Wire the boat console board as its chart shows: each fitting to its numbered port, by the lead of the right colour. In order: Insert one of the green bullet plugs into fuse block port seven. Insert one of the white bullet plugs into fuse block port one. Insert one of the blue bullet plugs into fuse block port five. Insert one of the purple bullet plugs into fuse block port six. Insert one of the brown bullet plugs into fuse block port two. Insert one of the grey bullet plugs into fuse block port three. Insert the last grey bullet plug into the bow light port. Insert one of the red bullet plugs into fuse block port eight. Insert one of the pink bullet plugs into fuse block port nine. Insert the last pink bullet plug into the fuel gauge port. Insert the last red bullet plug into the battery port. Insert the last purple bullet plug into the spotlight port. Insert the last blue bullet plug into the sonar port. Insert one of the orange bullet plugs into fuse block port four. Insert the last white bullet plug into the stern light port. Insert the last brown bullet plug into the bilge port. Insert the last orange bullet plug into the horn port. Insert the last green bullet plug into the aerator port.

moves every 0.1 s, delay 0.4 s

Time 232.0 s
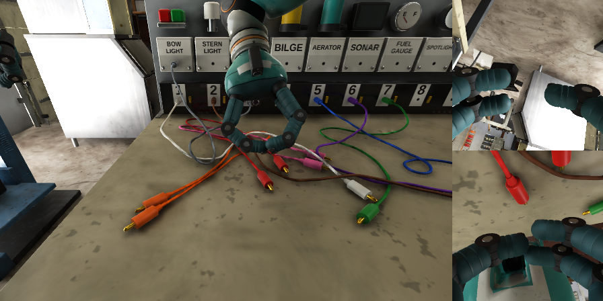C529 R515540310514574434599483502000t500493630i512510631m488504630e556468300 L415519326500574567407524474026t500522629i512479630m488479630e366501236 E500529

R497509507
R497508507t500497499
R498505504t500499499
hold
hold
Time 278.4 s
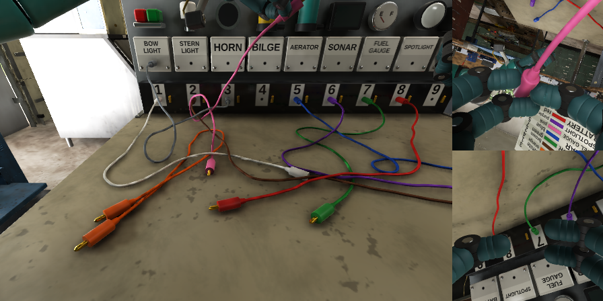C529 R585520326500574567407476527026t500478629i512521631m488521631e639473235 L521493329587538469520528594000t500511630i512488631m488503629e430501293 E500529

L496455499495493483500
L496456499496493484500e499506497
L497454498496493483500e501505497
L497454498497493484500t500491494i500513492m500504497e503504498
L496450498498491487500t500489493i500514491m500505496
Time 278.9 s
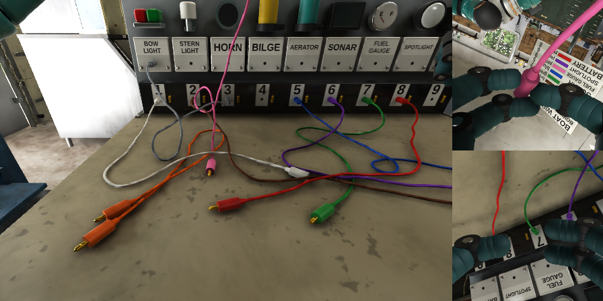C529 R585520326500574567407476527026t500478629i512521631m488521631e639473235 L519468329597507479518533593000t500511630i512488631m488503629e428505290 E500529

L496447499499488490500t500487492i500516490m500507495
L496445498499486492500t500486490i500517489m500508494
L496446498500486494500t500484489i500518488m500509493
L496446498500485494500t500483488i500519487m500509492
L496446498500485494500m500509492
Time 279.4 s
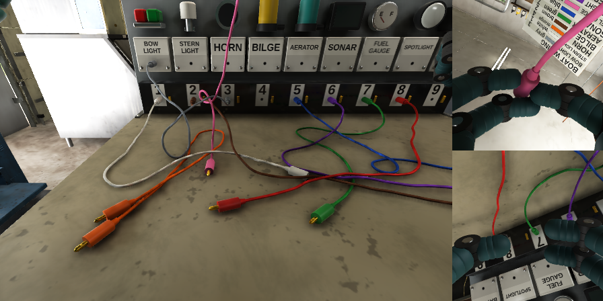C529 R585520326500574567407476527026t500478629i512521631m488521631e639473235 L517441328598480494513534593000t500511630i512488631m488503629e428507290 E500529

L496446497501486494500i500520487
L496446497501486494500t500485490i500519488m500508493
L496446498501486494500t500488492i500516490m500506495
L497445498502486495500i500517490
L497448499502486495500t500488493i500516490
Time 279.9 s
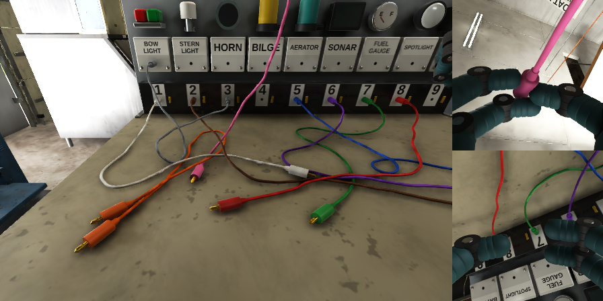C529 R585520326500574567407476527026t500478629i512521631m488521631e639473235 L515412328593469520491533594000t500510630i512487631m488504629e423492294 E500529

L497452498502486495500t500488492
L498461499501489496500t500486491i500518489m500508494
L498470499501492497500m500507494
L499484500t500488493i500516490m500506496
hold
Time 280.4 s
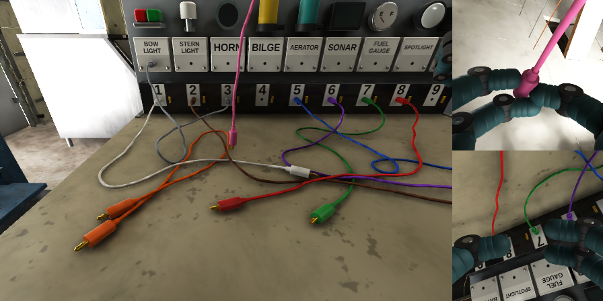C529 R585520326500574567407476527026t500478629i512521631m488521631e639473235 L512383327581459541471532590000t500510630i512487631m488504629e426473299 E500529

hold
L500500500
hold
hold
hold
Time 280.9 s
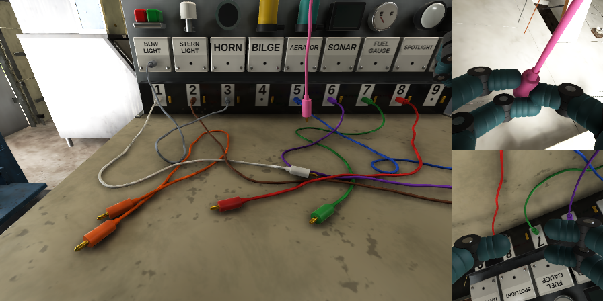C529 R585520326500574567407476527026t500478629i512521631m488521631e639473235 L512372327576456548463532587000t500510630i512487631m488504629e432463300 E500529

hold
B500498500
B500494500
B500491500
L502500500 B500488500
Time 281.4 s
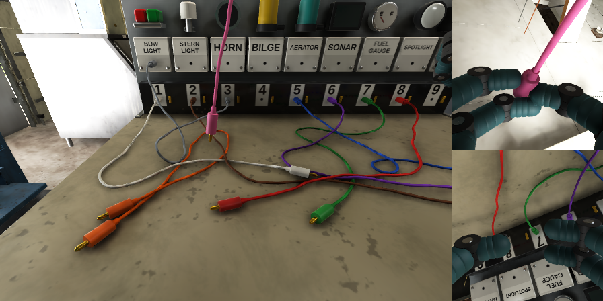C529 R585520326500574567407476527026t500478629i512521631m488521631e639473235 L512372327576456548463532587000t500510630i512487631m488504629e432463300 E500529

B500485500
B500482500
B500480500
B500478500
B500475500
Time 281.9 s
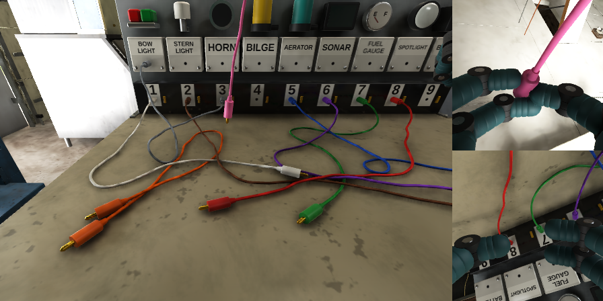C529 R585520326500574567407476527026t500478629i512521631m488521631e638473235 L512372327576456548463532587000t500510630i512487631m488504629e431463300 E500529

B499473500
B499471500
B500469500
B500466500
B500465500
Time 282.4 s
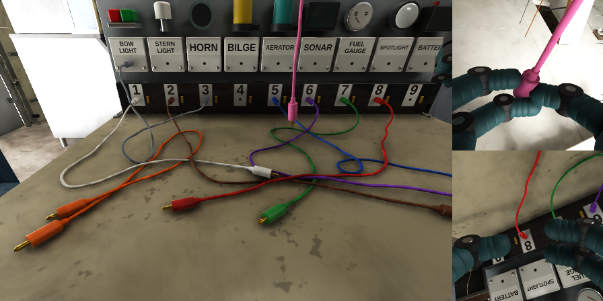C529 R585520326500574567407476527026t500478629i512521631m488521631e637473235 L511372327575456548463532587000t500510630i512487631m488504629e430463300 E500529

B500464500
B500463500
B500462500
B500461500
B499461500
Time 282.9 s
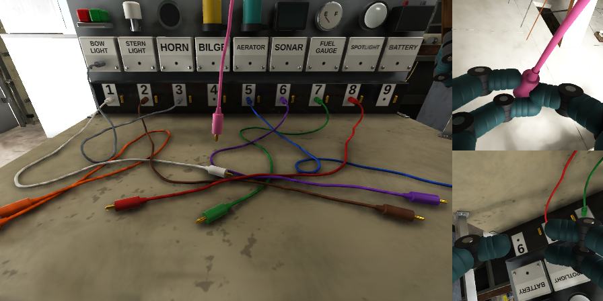C529 R585520326500574567407476527026t500478629i512521631m488521631e637473235 L512372327576456548463532587000t500510630i512487631m488504629e430463299 E500529

B499460500
B500460500
B500461500
B500462500
B500462500
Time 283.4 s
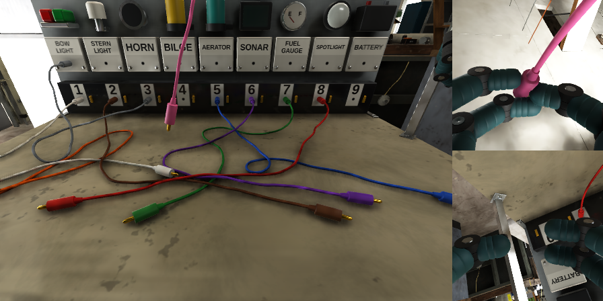C529 R585520326500574567407476527026t500478629i512521631m488521631e636473235 L512372327576456548463532587000t500510630i512487631m488504629e429463300 E500529

B500462501
B500463501
B499465500
B499467499
Lt500489493i500517489 B500468500
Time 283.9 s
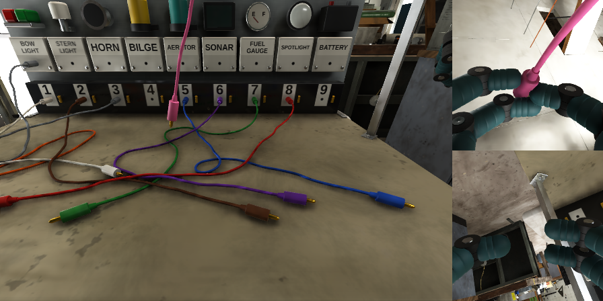C529 R585520326500574567407476527026t500478629i512521631m488521631e639473235 L512372327576456548463532587000t500510630i512487631m488504629e432463300 E500529

B500470500
B500472500
B500475500
B500477500
B500480500
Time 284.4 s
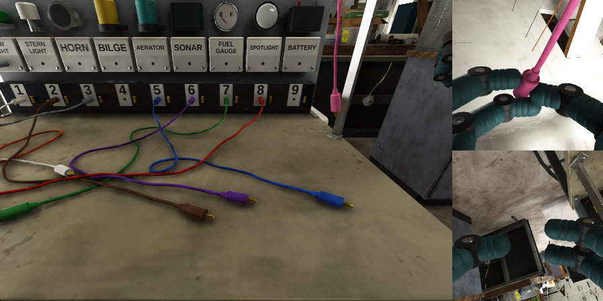C529 R585520326500574567407476527026t500478629i512521631m488521631e637473235 L512372327576456548463532587000t500510630i512488631m488504629e430463300 E500529

B500482500
B500485500
B500487500
B500491500
B500494500
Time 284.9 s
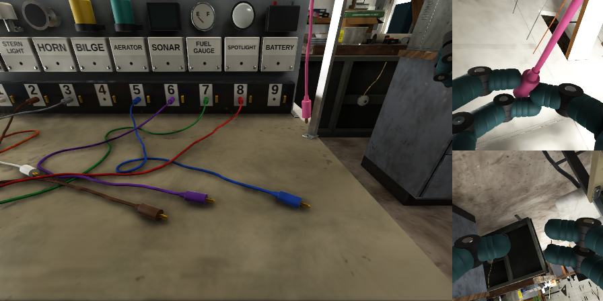C529 R585520326500574567407476527026t500478629i512521631m488521631e638473235 L512372327576456548463532587000t500510630i512488631m488504629e431463300 E500529

B500497500
hold
hold
hold
hold
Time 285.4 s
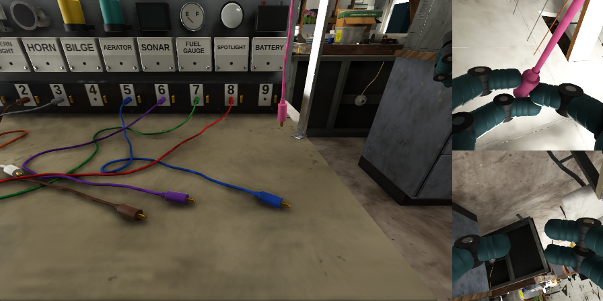C529 R585520326500574567407476527026t500478629i512521631m488521631e638473235 L512372327576456548463532587000t500510630i512488631m488504629e431463300 E500529

hold
hold
hold
hold
hold
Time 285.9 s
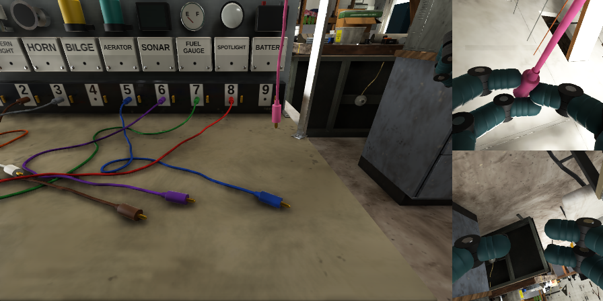C529 R585520326500574567407476527026t500478629i512521631m488521631e639473235 L512372327576456548463532587000t500510630i512488631m488504629e432463300 E500529

hold
hold
hold
hold
hold
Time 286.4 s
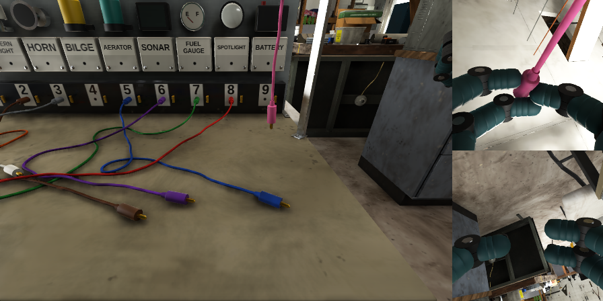C529 R585520326500574567407476527026t500478629i512521631m488521631e639473235 L512372327576456548463532587000t500510630i512488631m488504629e432463300 E500529

hold
hold
hold
hold
hold
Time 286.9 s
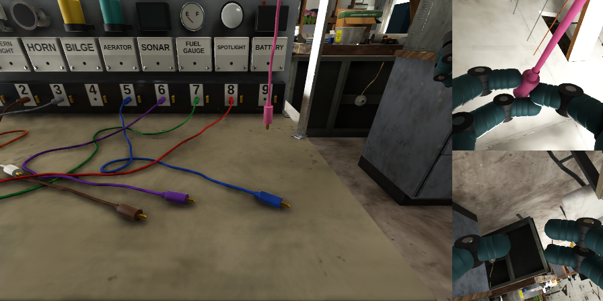C529 R585520326500574567407476527026t500478629i512521631m488521631e639473235 L512372327576456548463532587000t500510630i512488631m488504629e432463300 E500529

hold
hold
hold
hold
L489501502t500489494i500517488
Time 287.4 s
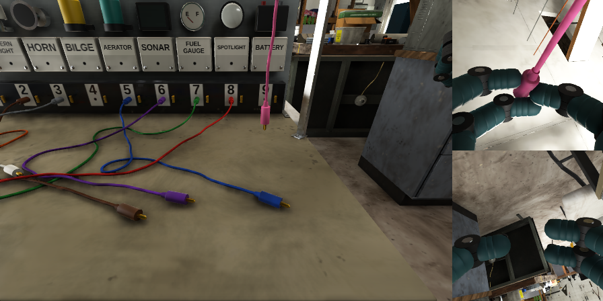C529 R585520326500574567407476527026t500478629i512521631m488521631e639473235 L512372327576456548463532587000t500510630i512488631m488504629e432463300 E500529

L479502504
L473503504
L474504504
L475503505
L474503505
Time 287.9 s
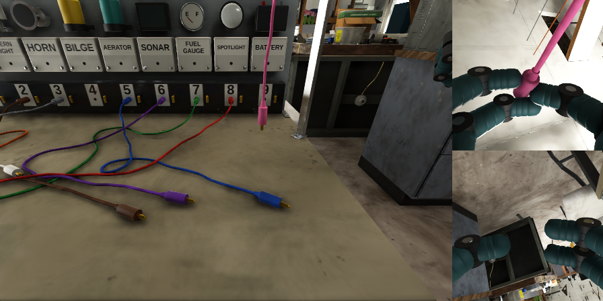C529 R585520326500574567407476527026t500478629i512521631m488521631e638473235 L508372328575456548463532587000t500510630i512488631m488504629e430464299 E500529

L471503505
L466504506
L459505507e474510490
L452506508
L449506509
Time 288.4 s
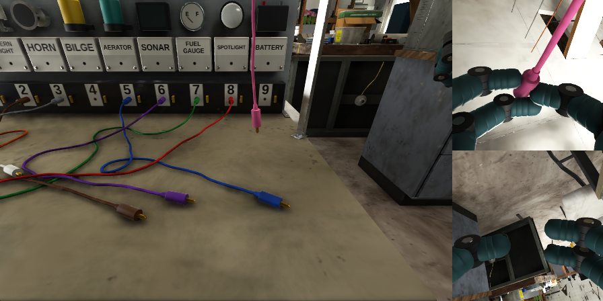C529 R585520326500574567407476527026t500478629i512521631m488521631e639473235 L494374330576456548463532587000t500510630i512488631m488504629e418466297 E500529

L448506510
L449506509
L450506509
L450506509
L449506509
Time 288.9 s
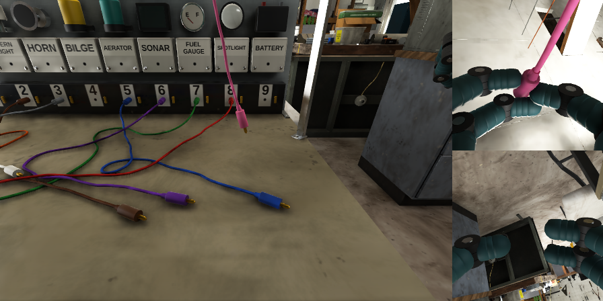C529 R585520326500574567407476527026t500478629i512521631m488521631e639473235 L473377334576456548463532587000t500510630i512488631m488504629e404472291 E500529

L449506509
L449506509500500499500
L450506509m500505495
L452507509
L457505507t500488493i500518486m500507494
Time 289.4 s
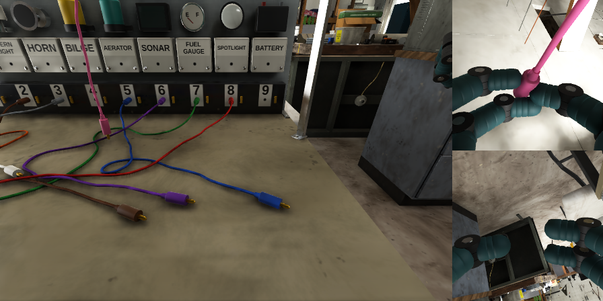C529 R585520326500574567407476527026t500478629i512521631m488521631e639473235 L443381339576456548463532587000t500510630i512488631m488504629e395476285 E500529

L463504506t500486491i500520485m500508493
L469503505t500486492i500519486
L474503505t500489494i500517487m500505495
L475503504
L475503504
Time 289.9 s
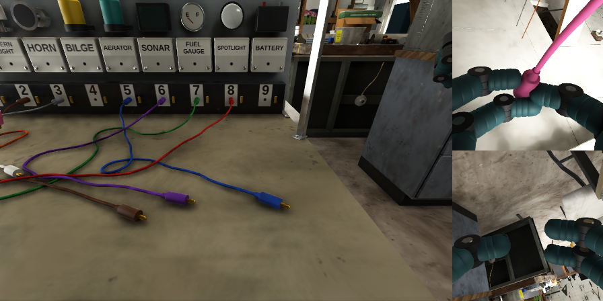C529 R585520326500574567407476527026t500478629i512521631m488521631e639473235 L417384343576455548464532588000t500510630i512488631m488504629e391475282 E500529

L475503504
L479504504
L495509503498500502500
L513514501497501504500
L528521499495503506500
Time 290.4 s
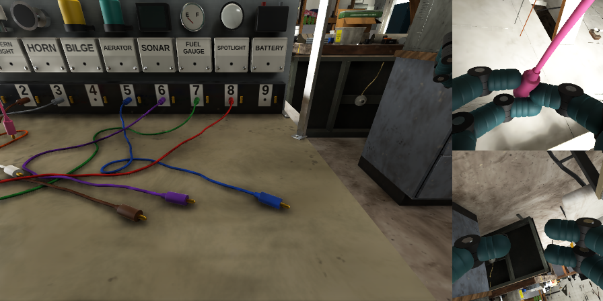C529 R585520326500574567407476527026t500478629i512521631m488521631e639473235 L403385345576455548464532588000t500510630i512488631m488504629e388470281 E500529

L536527499494504509500
L539532498493505510500
L540534498492505511500
L539536498492506511500e498515497
L538537498492506511500i500518487m500506495
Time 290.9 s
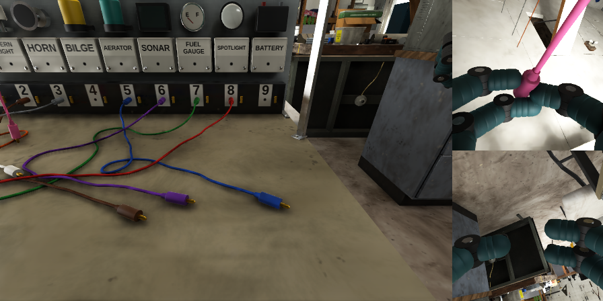C529 R585520326500574567407476527026t500478629i512521631m488521631e639473235 L407393346580463548464534587000t500510630i512488631m488504629e387472280 E500529

L536539497492505512500
L534539497492505513500
L531542498491506514500
L529543498490506514500
L528544498490505513500t500487493i500519486m500507494
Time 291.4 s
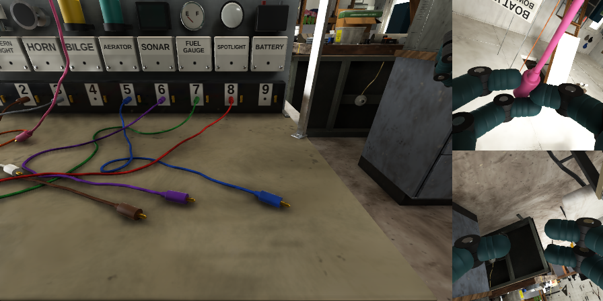C529 R585520326500574567407476527026t500478629i512521631m488521631e639473235 L428413345589487544464539585000t500510630i512488631m488504629e387481279 E500529

L528544497491505513500
L527545497491505514500t500489494i500517487m500505495
L527545498490505514500
L527544498490504513500
L527544499491504513500
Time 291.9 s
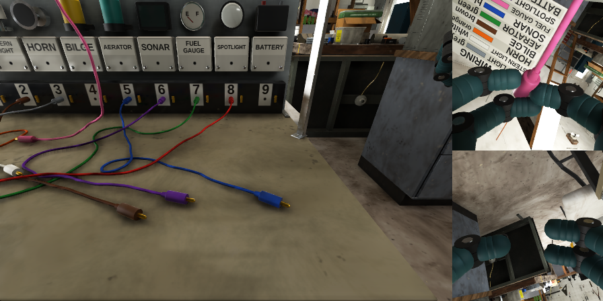C529 R585520326500574567407476527026t500478629i512521631m488521631e639473235 L445437343592516535462544581000t500510630i512488631m488504629e388486278 E500529

L527545500491504514500
L527543502491503513500e510499508
L527541504491498512500i500518487m500506495
L525538505492493510500
L521532505494489507500
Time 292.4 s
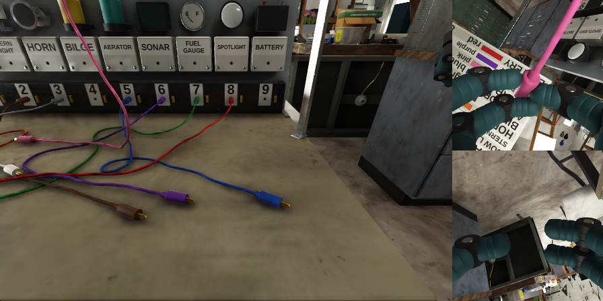C529 R585520326500574567407476527026t500478629i512521631m488521631e639473235 L460462342587544522457548576000t500510630i512488631m488504629e391489280 E500529

L518527505495486505500i500517487m500505495
L516525505496484503500
L516524506496484503500
L516523507495485503500
L517522508495485502500
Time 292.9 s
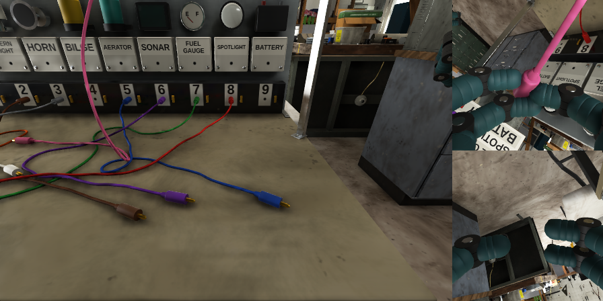C529 R585520326500574567407476527026t500478629i512521631m488521631e639473235 L472481344576561520443550565000t500510630i512488631m488504629e395492283 E500529

L517523508495484502500
L517524508495484502500
L516523508495484502500
L516523508495484501500
L516523509495484501500
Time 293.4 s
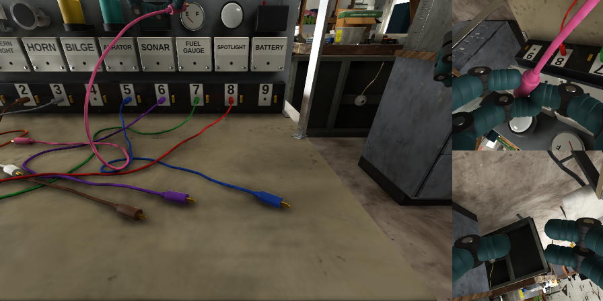C529 R585520326500574567407476527026t500478629i512521631m488521631e639473235 L480495348565568535424551541000t500510630i512488631m488504629e398496283 E500529

L517523509495484501500
L517522509495484500500
L517522510495484500500
L518523510495485499500
L520524511495485499500
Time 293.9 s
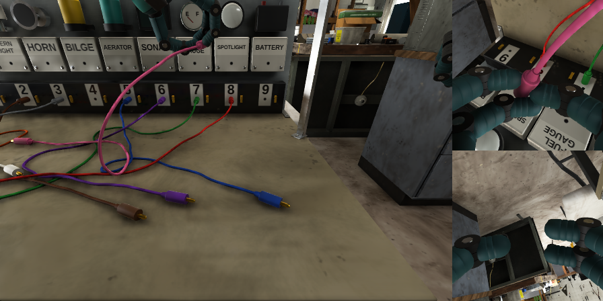C529 R585520326500574567407476527026t500478629i512521631m488521631e639473235 L490509354549574546414551509000t500510630i512488631m488504629e407499286 E500529

L524527514495487498500t500490495
L529529516496490498500t500489494i500518487m500506495
L530530518497495498500t500487493i500519486m500507494
L530527519499499498500t500485492i500520485m500509493
L529524519t500484490i500521484m500509492
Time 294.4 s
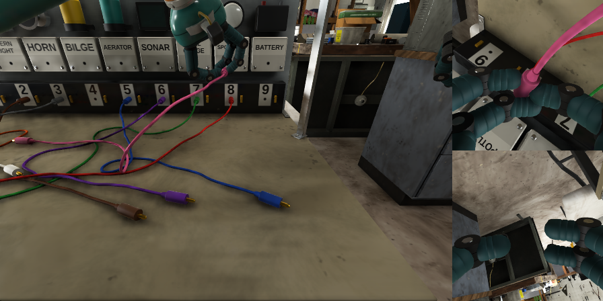C529 R585520326500574567407476527026t500478629i512521631m488521631e639473235 L500521360536578551417552479000t500510630i512488631m488504629e421503290 E500529

L526520518
L516511511
L505504504
Lt500486492i500520485m500508493
Lt500489494i500518487m500506495
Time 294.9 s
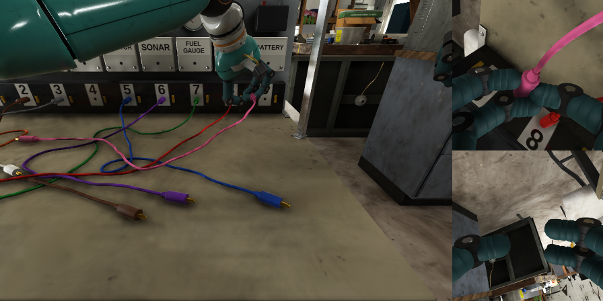C529 R585520326500574567407476527026t500478629i512521631m488521631e639473235 L516536370535579550420553471000t500510630i512488631m488504629e439505292 E500529

hold
L506503506i500517487
L515508514
L518509518
L514507518t500488493i500519486m500507494
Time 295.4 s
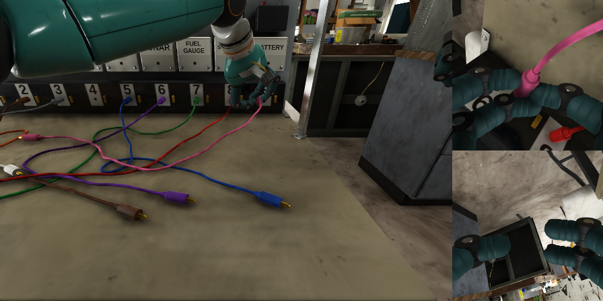C529 R585520326500574567407476527026t500478629i512521631m488521631e639473235 L518538372535579550420553472000t500510630i512488631m488504629e444504292 E500529

L508503512t500486492i500520485m500508493
L503501505t500484490i500521484m500509492
Lt500486492i500520485m500508493
Lt500490494i500517487m500505495
hold
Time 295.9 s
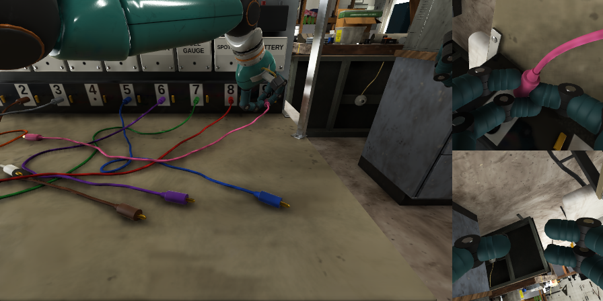C529 R585520326500574567407476527026t500478629i512521631m488521631e639473235 L525542380535579550420553472000t500510630i512488631m488504629e456499293 E500529

L501500503504497500500
L502501507509494500500
L502502507509495500500
L501501506
L500500506
L500499504
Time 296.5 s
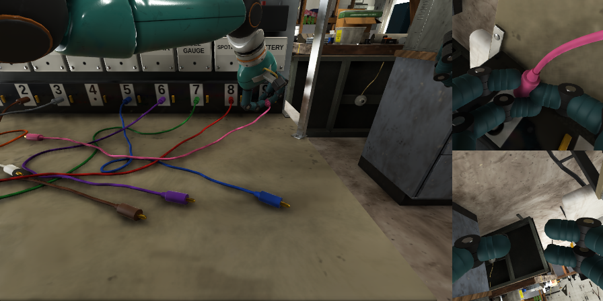C529 R585520326500574567407476527026t500478629i512521631m488521631e639473235 L525542381534578553421554472000t500510630i512488631m488504629e458498293 E500529

L500499503t500488494i500518487m500506495
L500498503t500487493i500519486m500507494
L500497504t500485491i500520485m500508493
L500496506t500484490m500509492
L500496506
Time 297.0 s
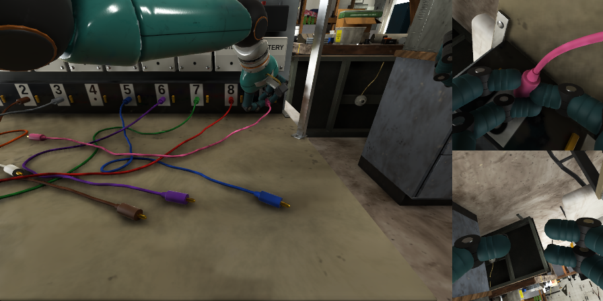C529 R585520326500574567407476527026t500478629i512521631m488521631e639473235 L526542384532574560422556472000t500511630i512488631m488504629e459499292 E500529

hold
hold
L501498495
L501499488
L501500488
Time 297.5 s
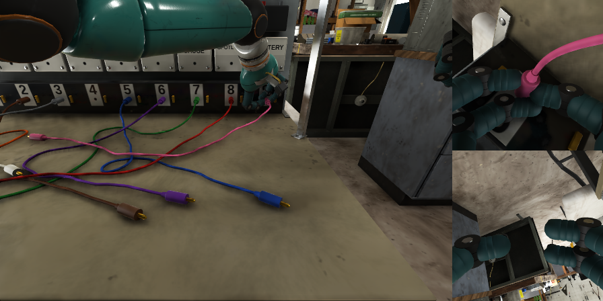C529 R585520326500574567407476527026t500478629i512521631m488521631e639473235 L526542385532574559422556472000t500511630i512488631m488504629e460497292 E500529

Lt500486492m500508493
L500501499t500489495i500517488m500505495
L501501500499500500500
hold
hold
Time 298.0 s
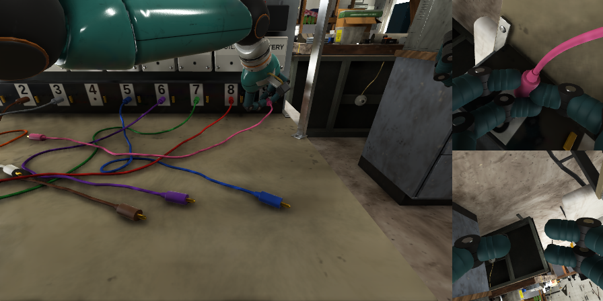C529 R585520326500574567407476527026t500478629i512521631m488521631e639473235 L526541382532573560422556472000t500510630i512488631m488504629e457501292 E500529

L499502502501501500500
L498503505502502500500
L498503507
L499501506501501500500
L501499504
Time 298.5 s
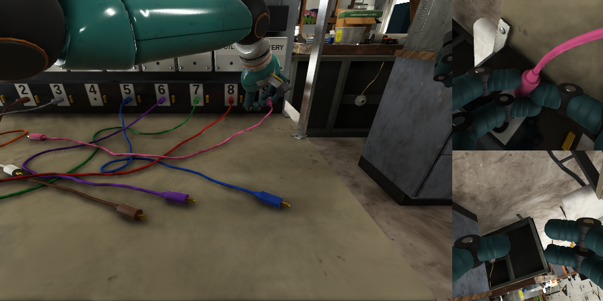C529 R585520326500574567407476527026t500478629i512521631m488521631e639473235 L526542381532574560422556472000t500510630i512488631m488504629e457501292 E500529

L500499504t500488493i500518487m500506494
L500499504t500487492i500519486m500507493
L500498504t500485491i500520485m500508493
L500497505t500484490m500509492
L500497507
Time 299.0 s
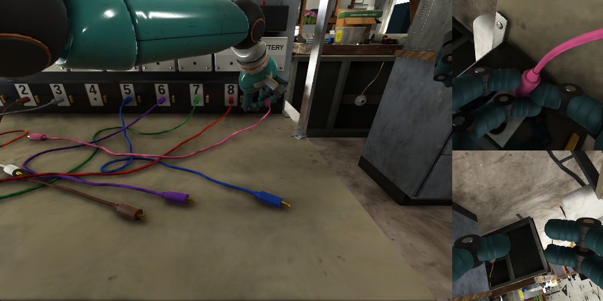C529 R585520326500574567407476527026t500478629i512521631m488521631e639473235 L526543384533573560421557475000t500510630i512488631m488504629e458500292 E500529

hold
L499497505
hold
hold
L500499495
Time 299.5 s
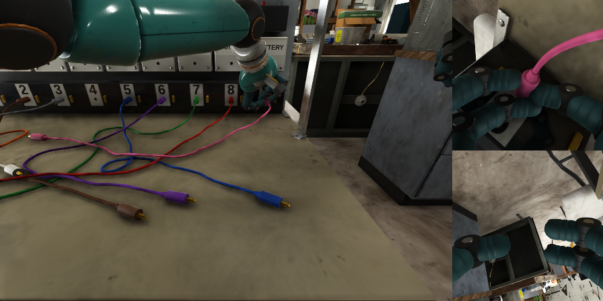C529 R585520326500574567407476527026t500478629i512521631m488521631e639473235 L526542385533573560421556475000t500510630i512488631m488504629e459498292 E500529

L500500487500500500500
L500502487
Lt500488493i500518487m500507494
Lt500490494i500517488m500505495
hold
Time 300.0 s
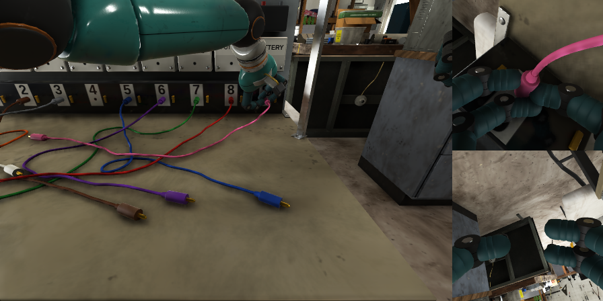C529 R585520326500574567407476527026t500478629i512521631m488521631e639473235 L526542385533573560421557475000t500510630i512488631m488504629e458499292 E500529

hold
hold
L501499504498500500500
L501499507497499500500
L501499506
L500500505
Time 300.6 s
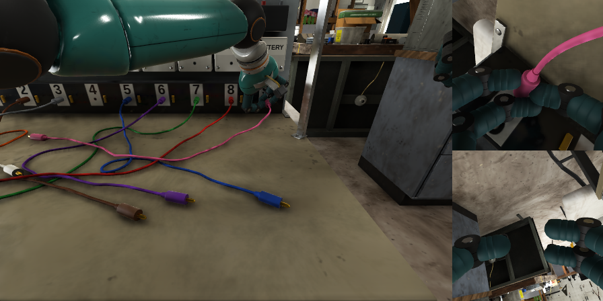C529 R585520326500574567407476527026t500478629i512521631m488521631e639473235 L525542381533573560421556475000t500510630i512488631m488504629e455502291 E500529

L499499505
L500498505t500488494m500506495
L500498506t500487493i500519487m500507494
L500497507t500485491i500520486m500508493
Lt500484490i500520485m500509492
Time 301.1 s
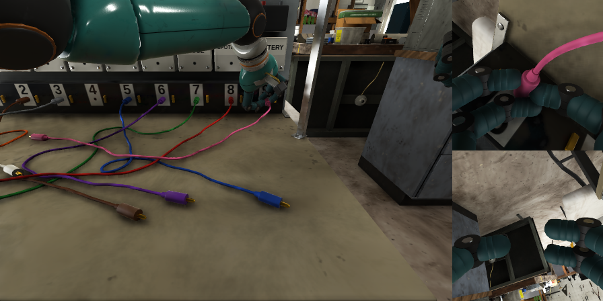C529 R585520326500574567407476527026t500478629i512521631m488521631e639473235 L526542384533574558422556473000t500510630i512488631m488504629e459498292 E500529

hold
hold
L500498506
L499498507t500488493i500516489m500507494
L499499506t500496498i500506497m500502498
